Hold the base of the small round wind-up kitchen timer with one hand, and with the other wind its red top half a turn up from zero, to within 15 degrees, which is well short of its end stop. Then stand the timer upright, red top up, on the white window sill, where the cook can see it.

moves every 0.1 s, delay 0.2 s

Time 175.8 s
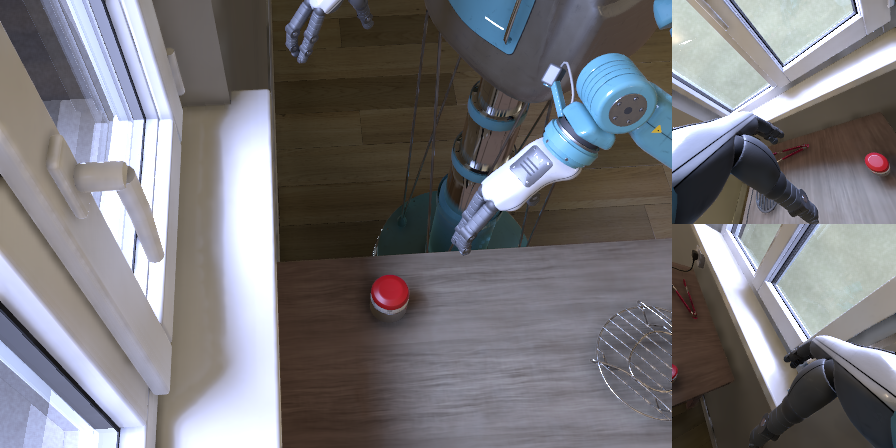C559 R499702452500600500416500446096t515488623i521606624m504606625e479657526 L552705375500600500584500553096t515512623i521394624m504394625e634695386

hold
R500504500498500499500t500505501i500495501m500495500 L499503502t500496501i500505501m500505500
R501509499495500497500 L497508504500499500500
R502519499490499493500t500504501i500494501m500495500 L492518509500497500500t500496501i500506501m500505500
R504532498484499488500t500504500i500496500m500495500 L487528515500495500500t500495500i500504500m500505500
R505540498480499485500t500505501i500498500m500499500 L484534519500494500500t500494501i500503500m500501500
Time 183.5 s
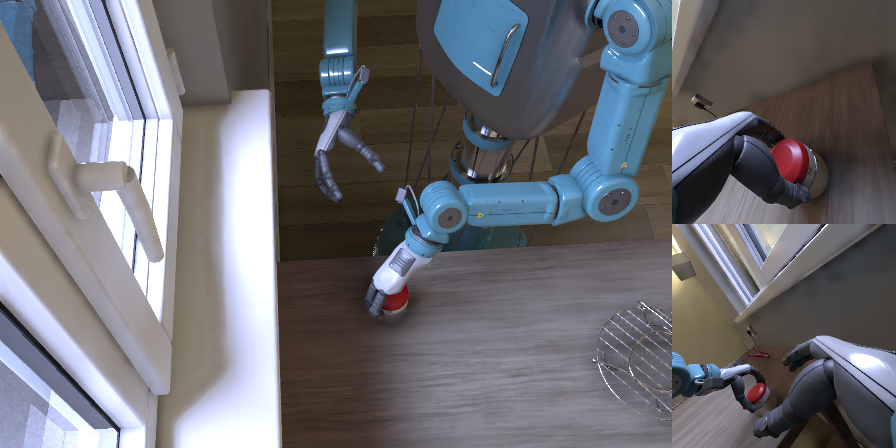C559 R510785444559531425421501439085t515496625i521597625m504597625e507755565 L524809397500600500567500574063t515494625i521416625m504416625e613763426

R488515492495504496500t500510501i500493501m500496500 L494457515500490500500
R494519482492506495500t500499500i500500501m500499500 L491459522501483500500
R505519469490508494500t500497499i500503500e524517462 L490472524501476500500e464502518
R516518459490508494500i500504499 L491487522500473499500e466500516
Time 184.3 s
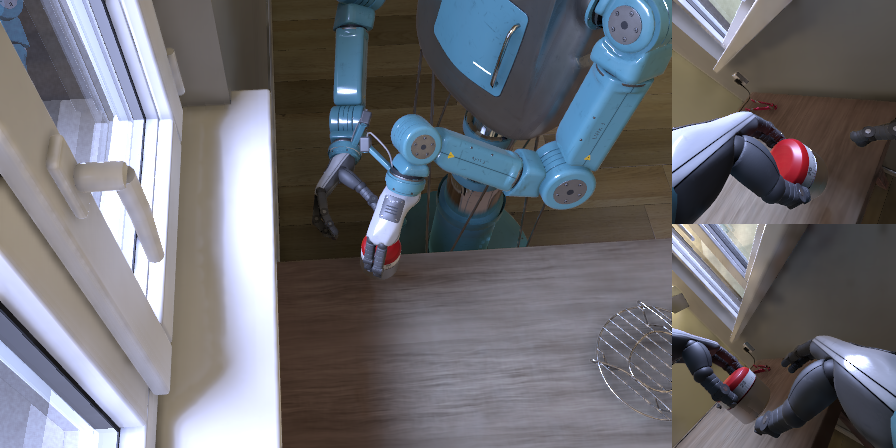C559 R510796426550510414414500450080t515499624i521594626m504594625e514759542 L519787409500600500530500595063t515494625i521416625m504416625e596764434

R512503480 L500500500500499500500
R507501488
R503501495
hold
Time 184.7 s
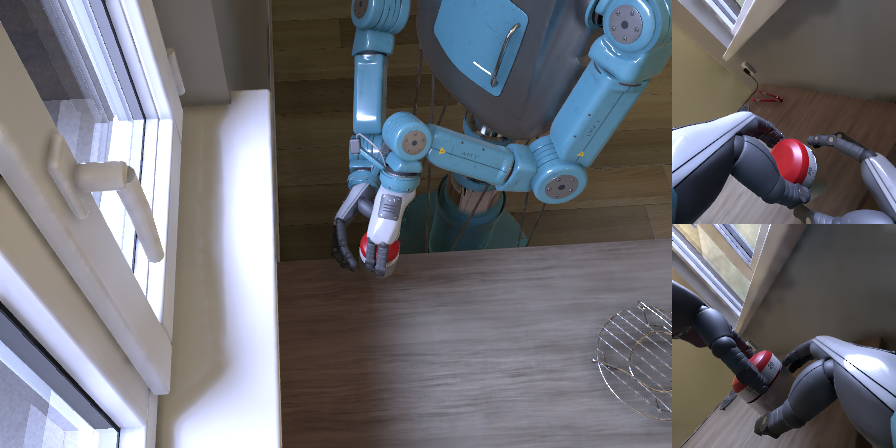C559 R518798413549509413413500451081t515499624i521594625m504594625e522758526 L519788410500600500521500598063t515494625i521416625m504416625e594764436

R500500500
hold
Rt500503500i500498500m500497500
R500500500t500505500i500495500m500495500
Rt500505500m500495500
Rt500505500i500495500m500495500
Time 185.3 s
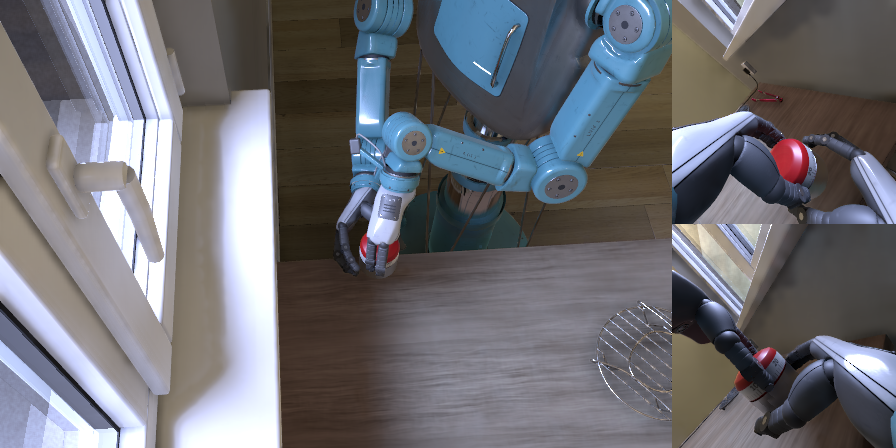C559 R518798412549509413413500451079t515499624i521594625m504594625e523758524 L519788410500600500521500598063t515494625i521416625m504416625e594764436

Rt500505500i500495500m500495500
Rt500505500i500495500m500495500
Rt500501500i501500500m500499500
Rt500508500i500496500m500498500
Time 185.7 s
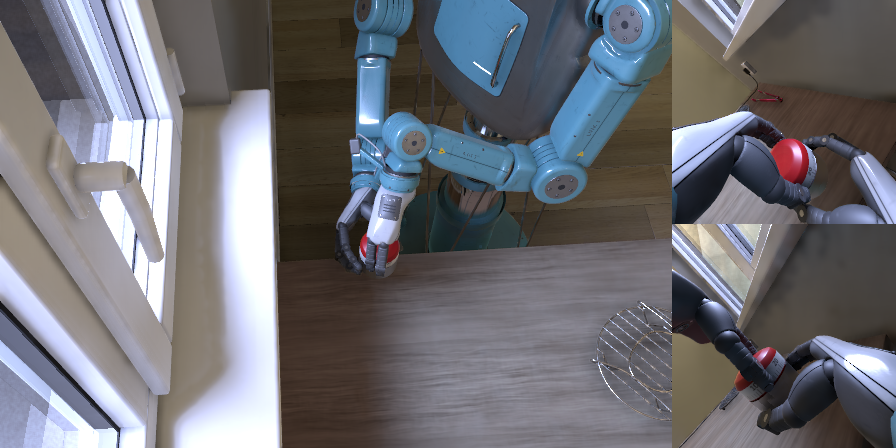C559 R518798411549510413413500451068t515505624i521588625m504588625e523758524 L519788410500600500521500598063t515494625i521416625m504416625e594764436

Rt500516500i500491500m500496500
Rt501522499i499487500m500493499
hold
Rt501521498i499486499m500492499
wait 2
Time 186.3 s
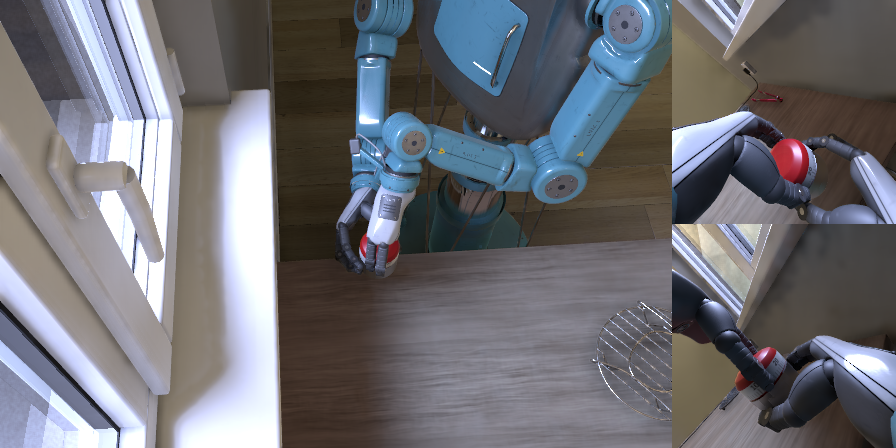C559 R518798412549509413413500451064t515507624i521586626m504587625e523758524 L519788410500600500521500598063t516494625i521416625m504416625e594764436

L500500500500504500500
L500499500500509500500
L500499500500516500500
L500499501500524500500t499483499
L500500501500530500500
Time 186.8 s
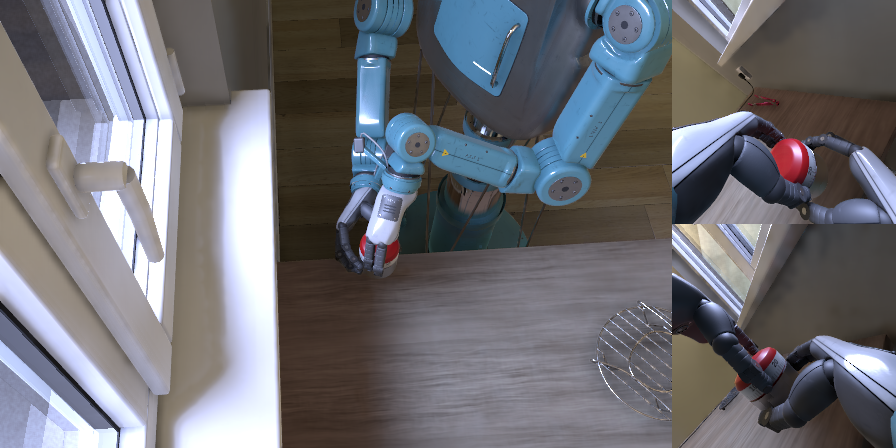C559 R518798411549509413413500451064t515507624i521586625m504586625e523758524 L519788410500600500530500595063t516494625i521416625m504416625e595764435

L500500501500534500500
L500499501500536500500e525491468
L500499501501536500500
L500499501501536500500
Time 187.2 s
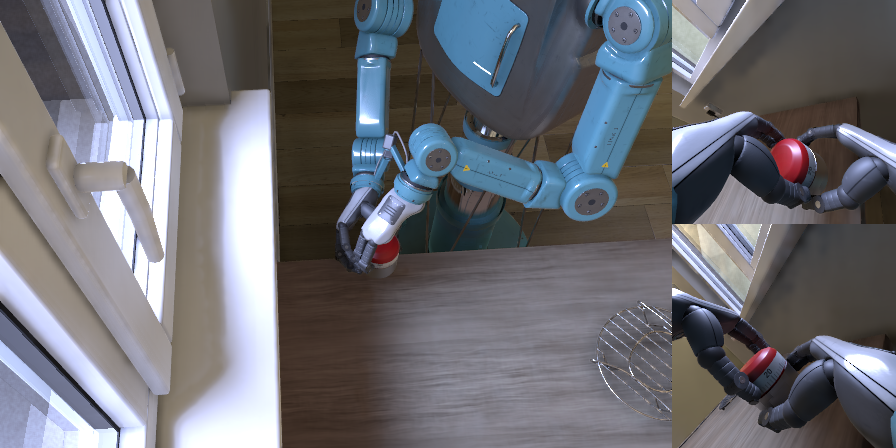C559 R518798412549510413413500451064t515507624i521586625m504586625e523758524 L519788411500600500570500572063t516494625i521415625m504416625e604763426

L500499501501536500500
L501500501501536500500
L501500500501536500500
L501500500501536500500
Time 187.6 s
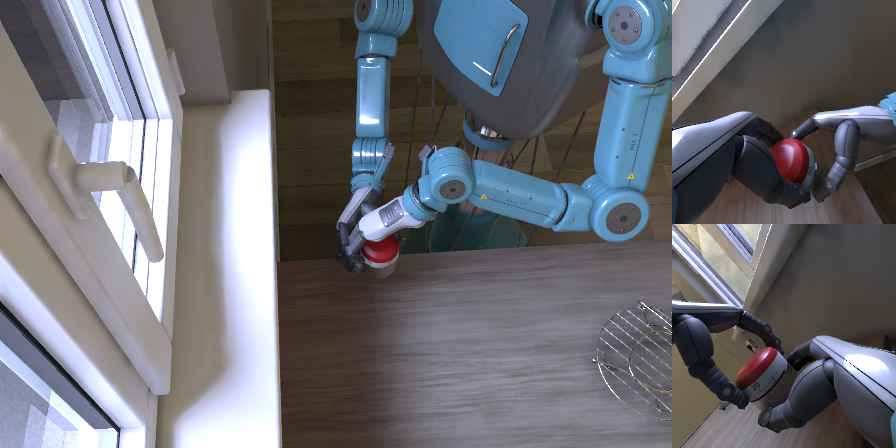C559 R518798412549509413413500451064t515506624i521585625m504586625e523758525 L519788411500600500597500526063t515494625i521415625m504416625e612757412

L501499500500535500500
L501499500500535500500
L501499500501536500500
L501500500501536499500
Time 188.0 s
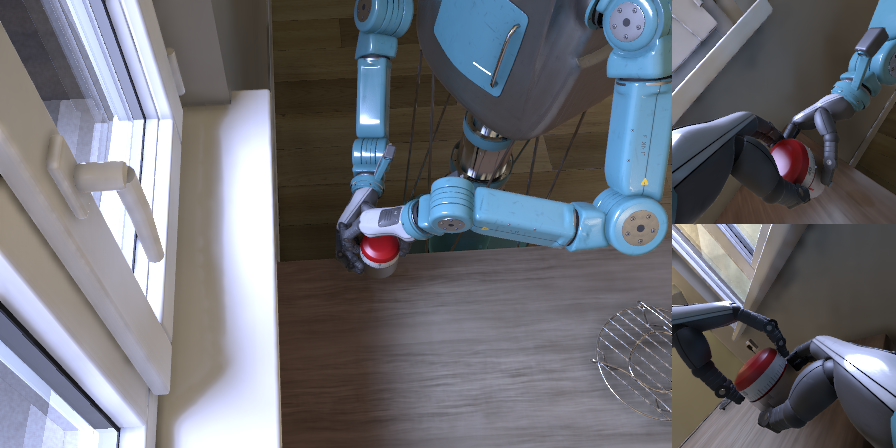C559 R518798411549509413413500451064t515506624i521585625m504586625e523758524 L519788411500600499596500473063t515494625i521415625m504416625e613748401

L501500500500536499500
L501499501500537500500
L501499501500537500500
L501499500500536500500
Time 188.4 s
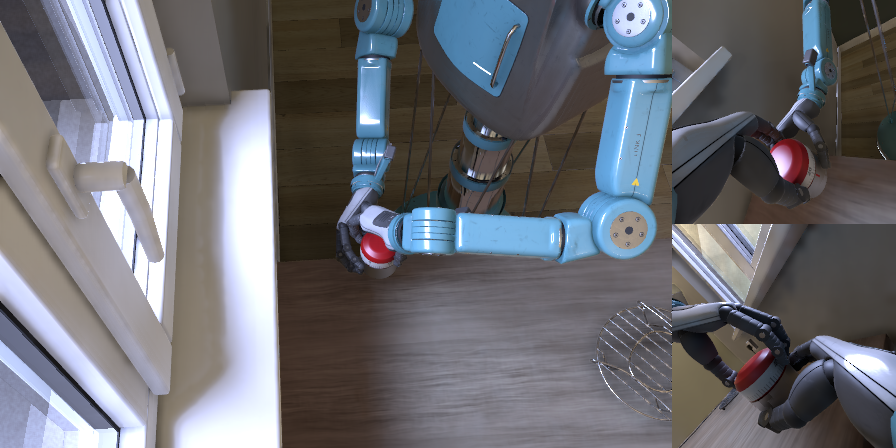C559 R519798411549509413413500451064t515506624i521585625m504586625e523758524 L519788411500600500569500427063t515494625i521415625m504416625e606743396

L501499500500536500500
L501500500499536500500
L501499500499535500500
L501499500499530500500
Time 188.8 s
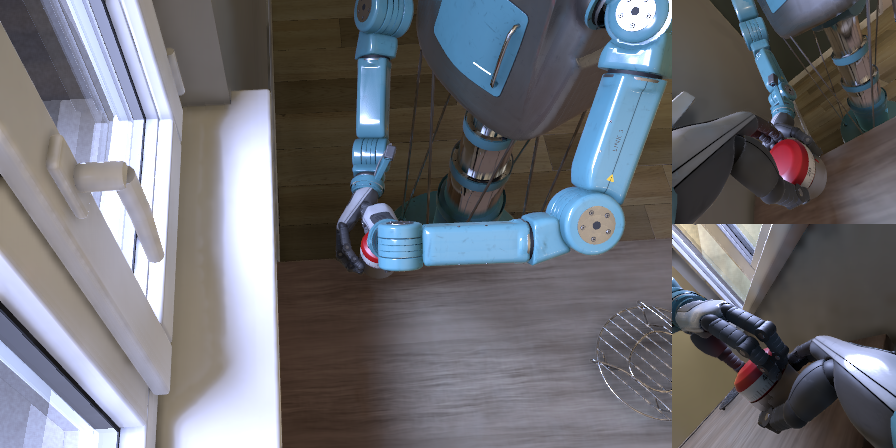C559 R518798411549509413413500451064t515506624i521585625m504586625e523758524 L520788411499600501521501402063t514494625i521415625m504416625e593739395

L500499500500524500500
L500499500500517500500
L501499500499510499500
L501500500499505499500
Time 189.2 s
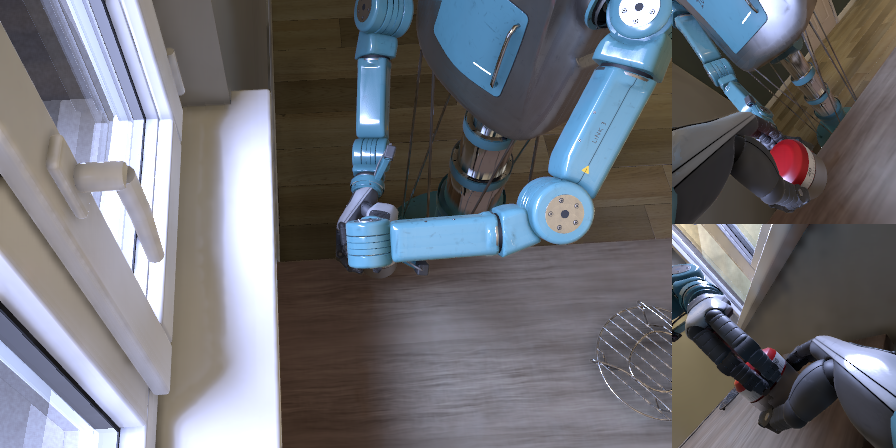C559 R518798411549509413413499451064t515506624i521585625m504586625e523758524 L520788411499600501480501402064t514494624i521416625m504416625e581735398

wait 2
L500499500
Rt502517499i500491499m500495499
Rt501506500i500497500m500498500 L499498501
Rt500499500i500501500m500501500 L498496502
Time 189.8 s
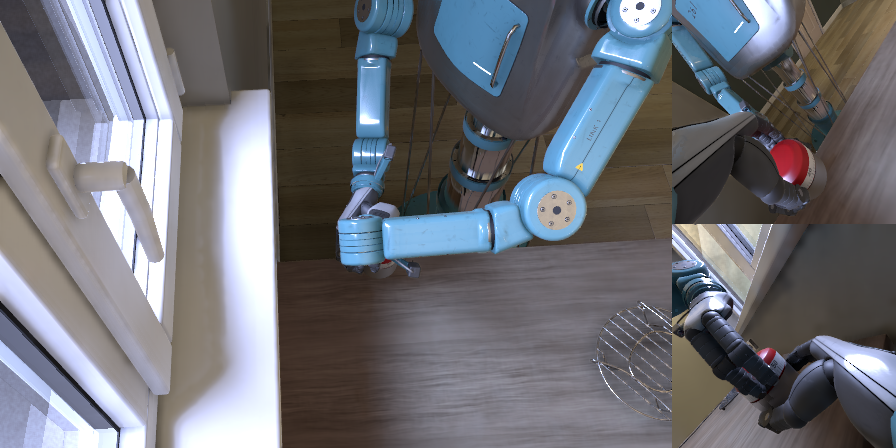C559 R518798411549510413413499451064t514506624i521585625m504586625e523758524 L520788411500600500473500404063t514494624i521416625m504416625e578734398

Ri500501500 L497495503500499501500
Rt499499500i500502500m500502500 L496494503
Rt499498500i500503500m500503500 L497495503
Rt500495500i500506500m500506500 L495492504500499500500
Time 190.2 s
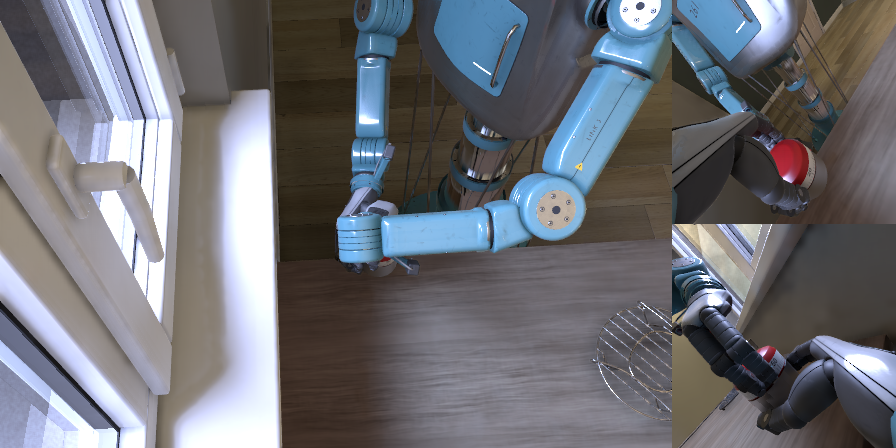C559 R518798412549509413413500451068t515504624i521586625m504587625e523758524 L519787412500600500474500404063t514494624i521416625m504416625e578734398

Rt500490500i500511500m500511500 L488479508500496500500t502483499m501507499
Rt500491500m500511500 L479464512500492500500
Ri500507500 L474454513500486500500
L473449512500482500500
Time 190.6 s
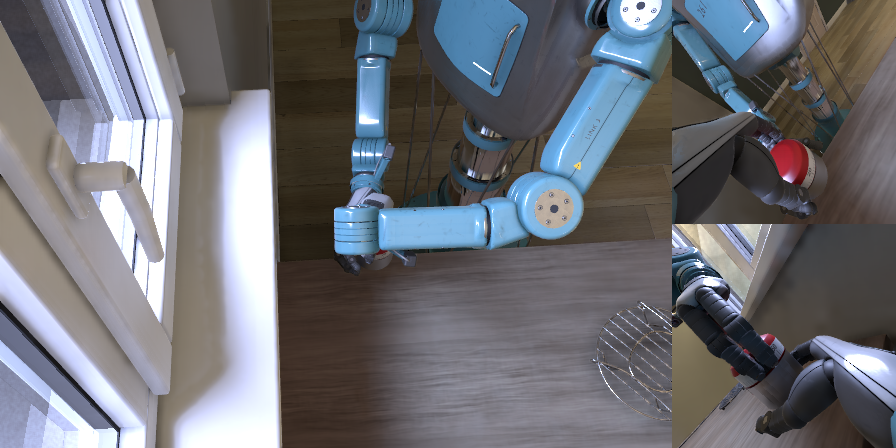C559 R518798411549510413413500451080t515498624i521594625m504594625e523758524 L516782414499600500477500403063t514494624i521416625m504416625e576733399

Rt501500500 L473447509500479500500
L472448506500476500500
L470451504501474500500
L469453503501473500500
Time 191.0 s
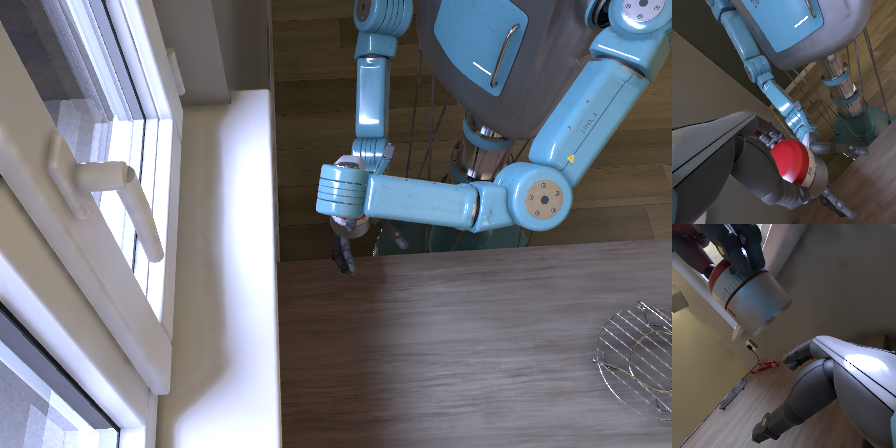C559 R518798411549509413413500451093t515493624i521601625m504601625e523758524 L505761419500600499502499400063t515494624i521416625m504416625e570726399

L468457502500471500500
L467460500500470500500
L464465499500469500500
L461471499500469501500
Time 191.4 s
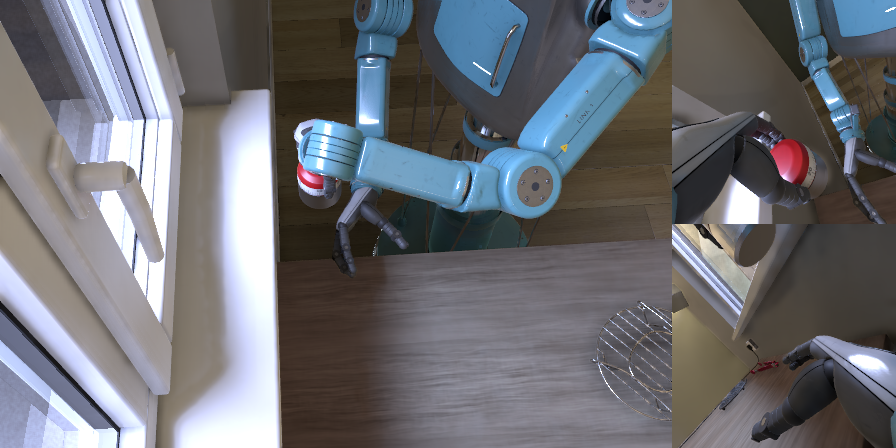C559 R518798411549509413413500451093t515493624i521601625m504601625e523758524 L491741420500600500541500409063t515494624i521416625m504416625e564718399

L459480498500472501500
L458489497500476500500
L462498498499484500500
L469504498499492501500
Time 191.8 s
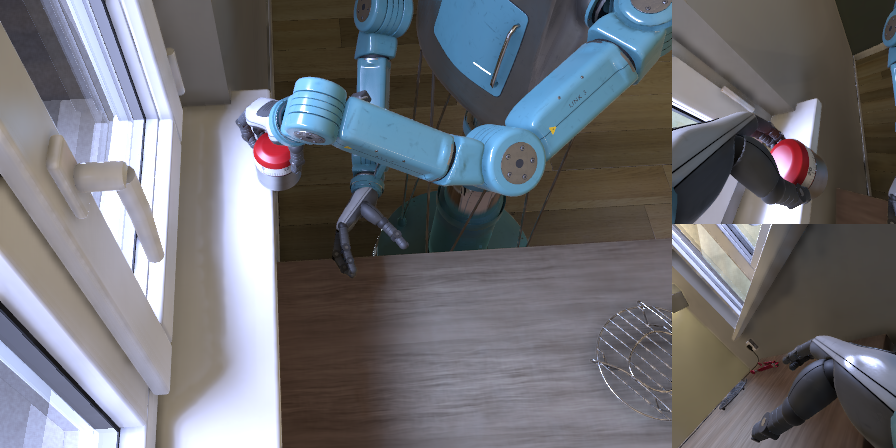C559 R518798411549509413413500451093t515493624i521601625m504601625e523758524 L475728420500600500577500436063t515494624i521416625m504416625e556709403

L479506498499497501500
L488505498
L494503499
L498502500500500500500
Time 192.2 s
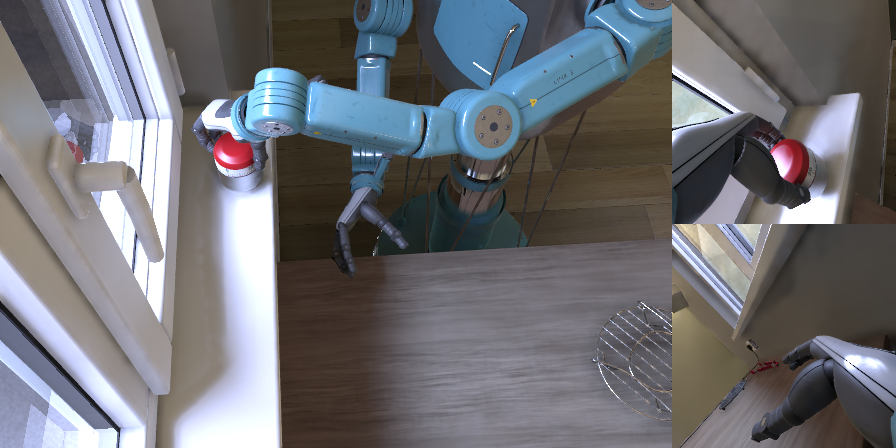C559 R518798412549509413413500451093t515493624i521601625m504601625e523758524 L461729419500600500586500449063t515494624i521416625m504416625e548701412

hold
hold
hold
L501502500
L500504500
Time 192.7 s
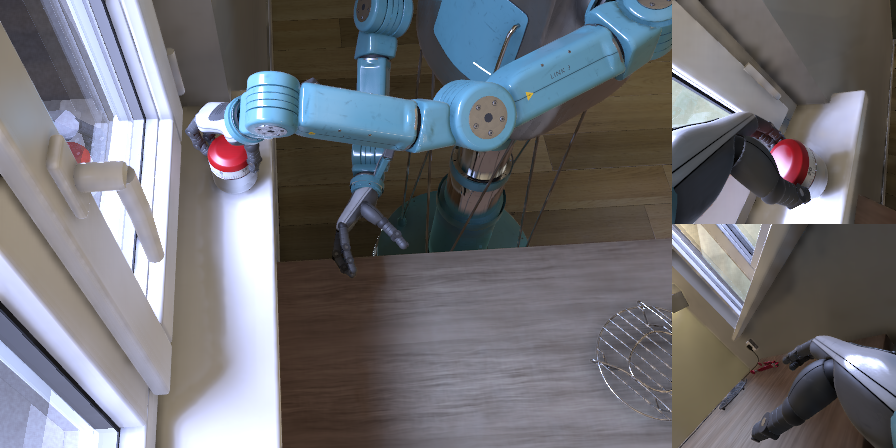C559 R518798411549509413413500451093t515493624i521601625m504601625e523758524 L460730419500600500586500449063t515494624i521416625m504416625e547700414

L500505500
L500505500
L500506500
L500505500
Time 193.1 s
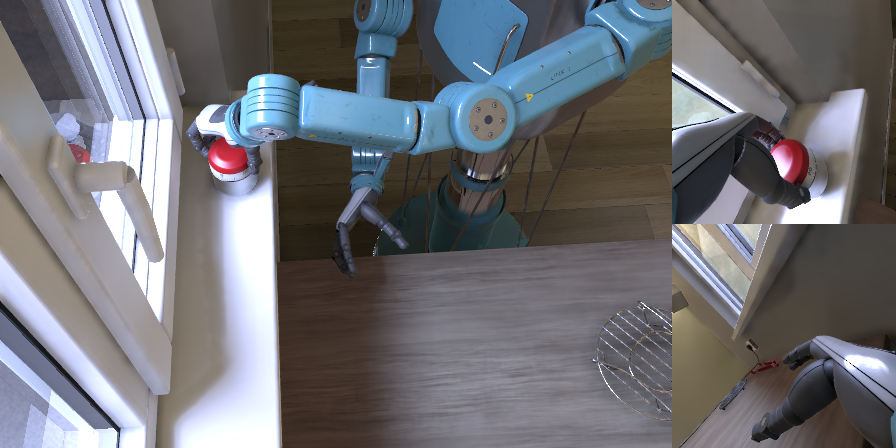C559 R518798411549510413413500451093t515493624i521601625m504601625e523758524 L460731419500600500586500449063t515494624i521416625m504416625e547701414

L500505500
L500499500
L500499500
hold
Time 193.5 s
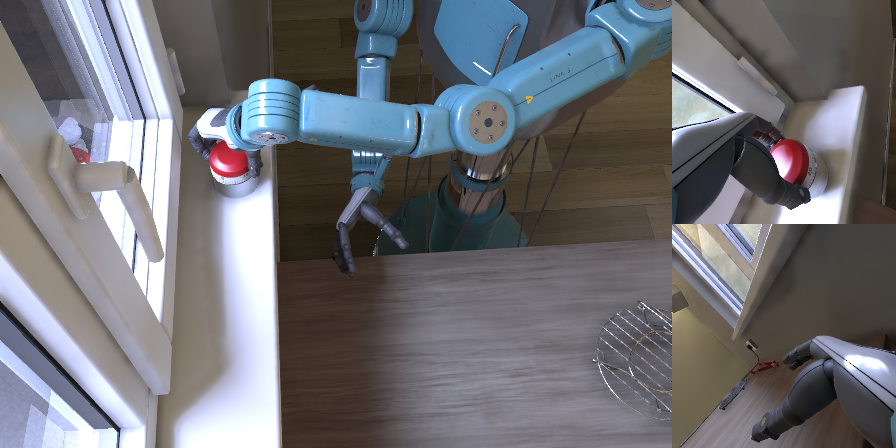C559 R518798412549510413413500451093t515493624i521601625m504601625e523758524 L460733419500600500586500449063t515495624i521416625m504417625e547702414

hold
hold
hold
L500498500t501489500i499507500m501504500
L501497500t500497500i500502500m500501500
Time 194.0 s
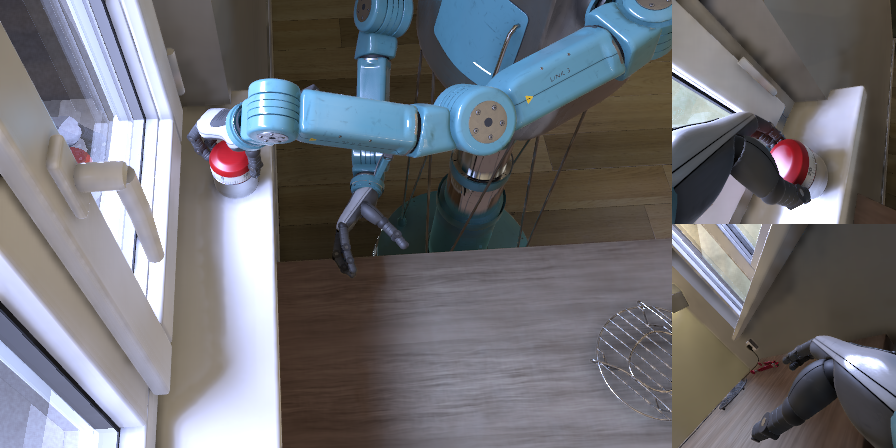C559 R518798411549509413413500451093t515493624i521601625m504601625e523758524 L460733419500600500586500449063t515495624i521416625m504417625e547702414

L501496500t500501500i500499500m500499500
L500495500t500501500i500499500m500499500
L500495500t500502500i500498500m500498500
L501494501t500502500i500497500m500497500
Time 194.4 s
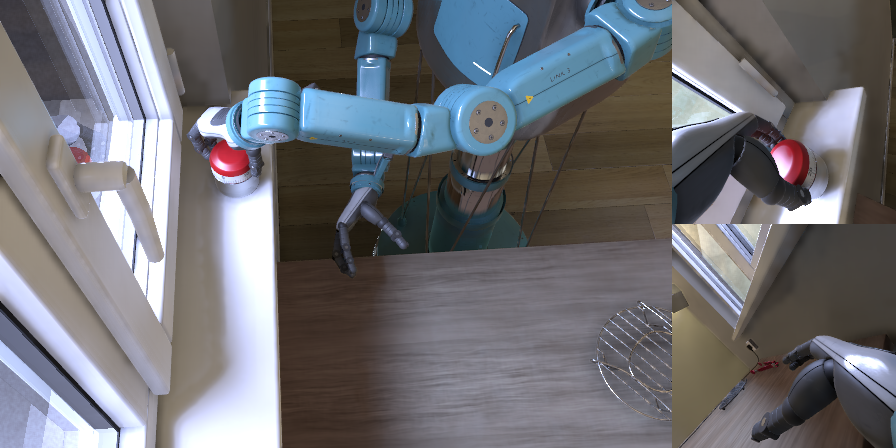C559 R518798411549509413413500451093t515493624i521601625m504601625e523758524 L460732419500600500586500449067t515497624i521415625m504415626e547702413

L506486500t500506500i500492500m500491500
L513477500t500506500i500491500m500490500
L527478501t500503500
L538486503
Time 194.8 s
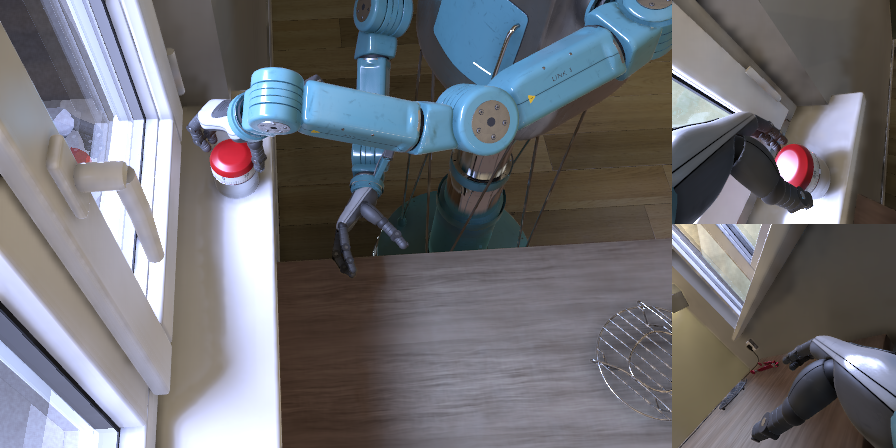C559 R518798412549509413413500451093t515493624i521601625m504601625e523758524 L462727419500600500586500449078t515501624i521408625m504409626e547700413

L544494503t500499500
L545498503
L542500503
L536501503
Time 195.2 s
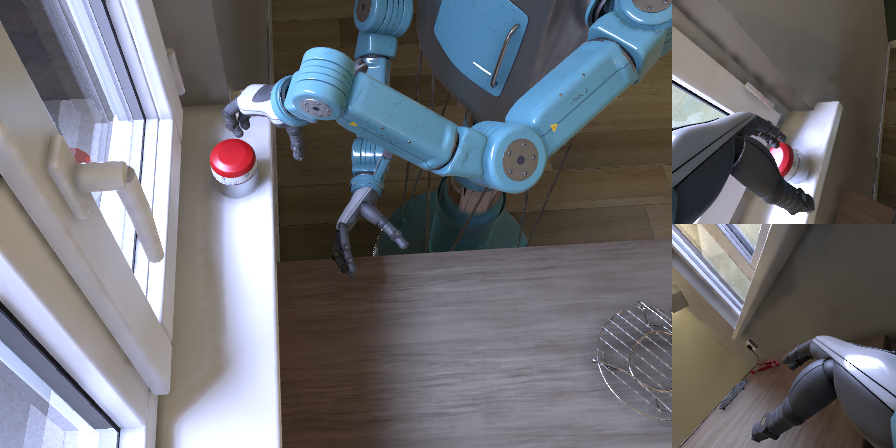C559 R518798411549510413413500451093t515493624i521601625m504601625e523758524 L478721420499600499586500449083t515503624i521404625m504404626e557708402

L525502502
L515502501
L506501501
L502500500
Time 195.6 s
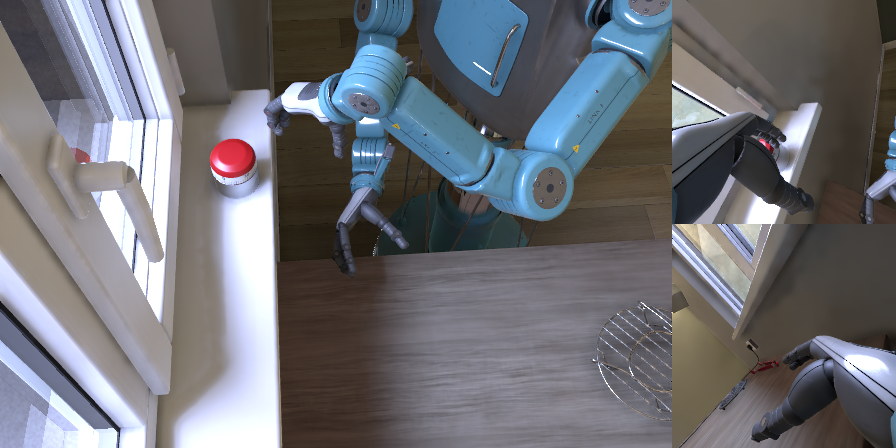C559 R518798411549510413413500451093t515493624i521601625m504601625e523758524 L491722421500600499586500449083t515502624i521404625m504404626e567715395

hold
hold
hold
hold
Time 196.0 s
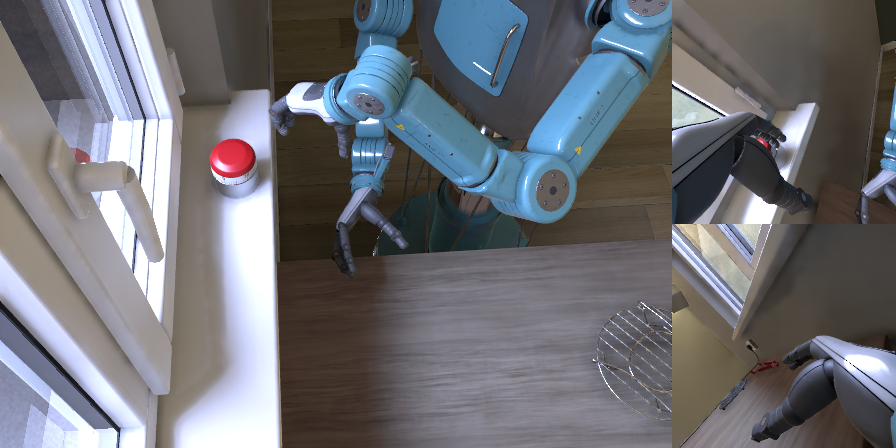C559 R518798412549510413413500451093t515493624i521601625m504601625e523758524 L492722421500600500586500449083t515502624i521404625m504404626e568715395

hold
hold
hold
hold
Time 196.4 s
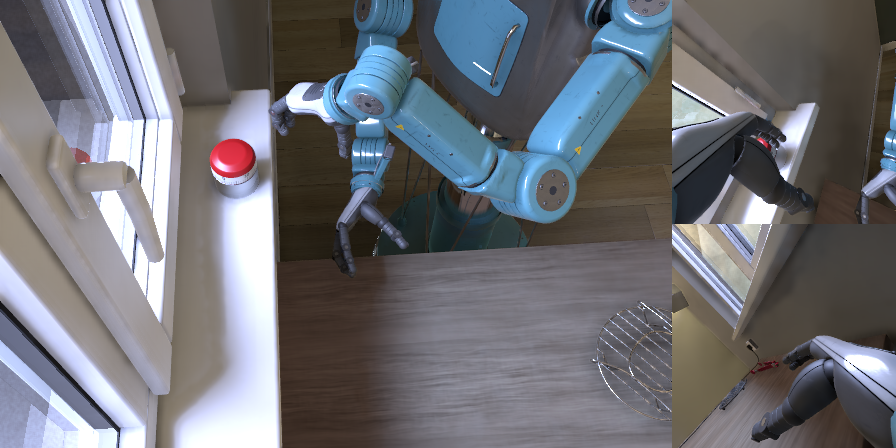C559 R518798412549509413413500451093t515493624i521601625m504601625e523758524 L492722421500600500586500449083t515502624i521404625m504404626e568715395

hold
hold
hold
hold
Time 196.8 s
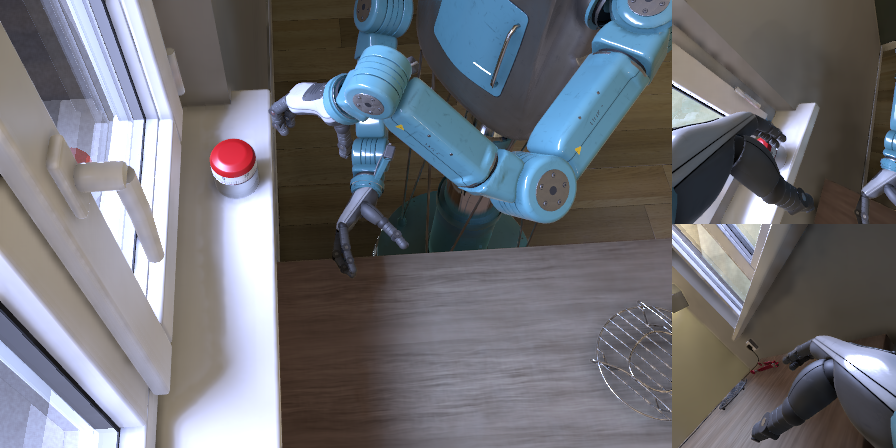C559 R518798411549509413413500451093t515493624i521601625m504601625e523758524 L492722421500600500586500449083t515502624i521404625m504404626e568715395

done
